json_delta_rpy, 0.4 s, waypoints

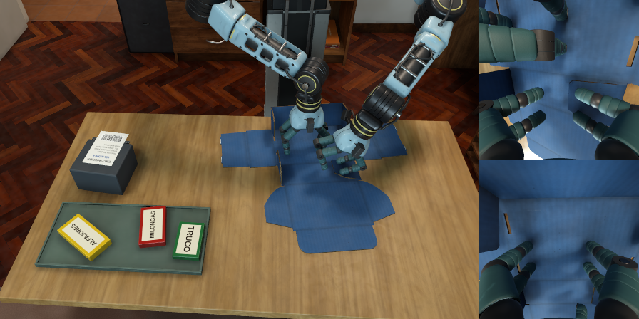R 479 -17 17, 0 0 -100, -9 100 0, 76, tips 19 -46 131, 19 46 131, -19 46 131, -19 -46 131. L 563 41 19, 4 -42 -91, -9 90 -42, 37, tips 19 27 111, 19 -26 111, -19 -26 111, -19 27 111. Base. Camera 1279 -147 802, -69 -4 -73, -3 100 -2

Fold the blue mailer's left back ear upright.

{"right": {"position": {"x": -0.6, "y": -0.6, "z": -8.2}, "rotation": {"roll": 0.4, "pitch": 0.4, "yaw": 0.1}, "grip": 0.55, "thumb": {"thumb_x": 0.0, "thumb_y": 2.7, "thumb_z": 0.6}, "index": {"index_x": 0.0, "index_y": -1.0, "index_z": 0.0}, "middle": {"middle_x": 0.0, "middle_y": -0.6, "middle_z": 0.7}, "ring": {"ring_x": 0.0, "ring_y": 0.5, "ring_z": 0.2}}, "left": {"position": {"x": 0.6, "y": 6.5, "z": 24.8}, "rotation": {"roll": 2.2, "pitch": 0.0, "yaw": 0.1}, "thumb": {"thumb_x": 0.0, "thumb_y": -0.1, "thumb_z": 0.1}, "index": {"index_x": 0.0, "index_y": 0.1, "index_z": 0.1}, "middle": {"middle_x": 0.0, "middle_y": -0.1, "middle_z": 0.2}, "ring": {"ring_x": 0.0, "ring_y": -0.7, "ring_z": 0.0}}, "base": {"forward": 0.0, "left": 0.1, "turn_left": 0.0}}
